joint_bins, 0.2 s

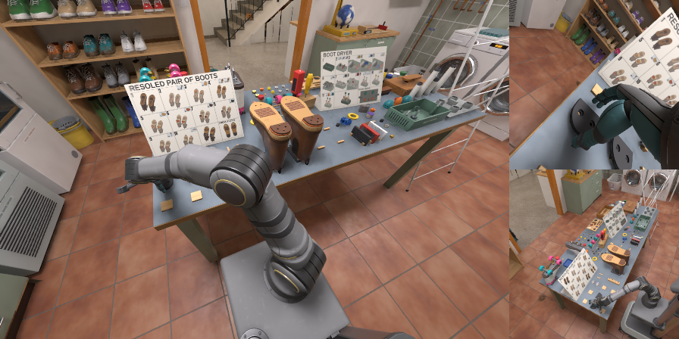R joints -29 28 17 90 -50 45 74, 493 312 29, 2 0 -100, 100 0 2, 67, tips 13 -1 105, 18 79 105, 3 79 106. Torso joints 385. Base. Head -22 50. Camera 11 131 553, 60 -24 -77, -37 -93 0

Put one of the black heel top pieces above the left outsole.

127 129 127 130 126 126 131 215 128 128 128 128 128 128 128 128 128 128 128 128 128 128 128
